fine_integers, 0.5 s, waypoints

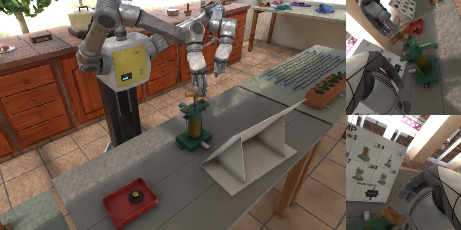R 671 16 296, 1 2 -100, 80 -59 0, 56, tips 13 15 135, 26 87 136, 7 88 136, -11 44 70. L 595 218 265, 0 0 -100, -50 87 0, 13, tips 16 -30 123, 18 -72 124, 7 -47 80, -11 -44 71. Base. Camera 1276 -626 765, -64 52 -57, 64 77 -3
67050,1629,29563,-27950,-14118,-239,5571,1277,1547,13458,2574,8663,13595,717,8813,13552,-1074,4375,6952,59491,21831,26512,-8147,30324,13,1349,1622,-2972,12251,1759,-7213,12359,714,-4669,7994,-1062,-4372,7109,0,0,0

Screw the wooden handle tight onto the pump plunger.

69195,3466,30146,-24606,-19400,-48,8137,1022,214,13364,2575,9916,13498,684,9924,13538,-1077,4376,7142,59524,21805,26504,-8145,30325,26,1356,1650,-2963,12255,1711,-7188,12354,713,-4692,7928,-1060,-4371,7117,2,-1,-1
